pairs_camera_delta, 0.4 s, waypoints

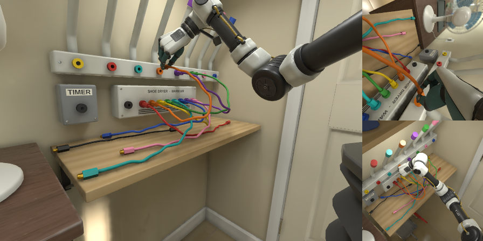R -58 -206 657, -37 51 78, -73 36 -58, 4, tips 15 33 124, 16 58 125, 6 45 63, -10 43 56, -22 41 51. Base. Camera 979, 3 -98 -20

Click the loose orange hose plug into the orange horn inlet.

position x=+0 y=+2 z=+5 rotation rx=+0.4 ry=-0.5 rz=-0.1 grip=-4 thumb thumb_x=+7 thumb_y=+34 thumb_z=-16 index index_x=+7 index_y=-32 index_z=-17 middle middle_x=+0 middle_y=+0 middle_z=+0 ring ring_x=+0 ring_y=+0 ring_z=+0 little little_x=+0 little_y=+0 little_z=+0
